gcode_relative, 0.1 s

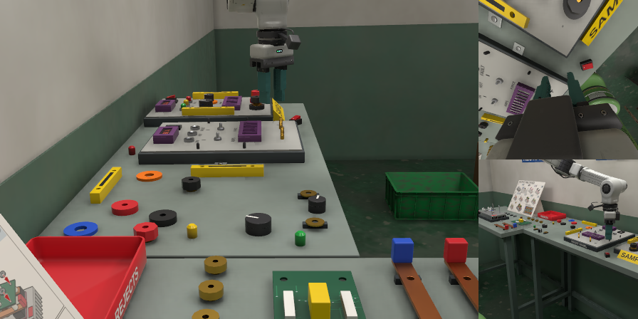R 621 -386 78, 0 0 -100, -80 -60 0, 36. Base. Camera 734 823 310, -3 -95 -30, -100 3 -3

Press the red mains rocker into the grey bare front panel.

G91 G1 X-16.9 Y-11.6 Z-7.8 A0.1 B-0.1 C3.0 S35.8
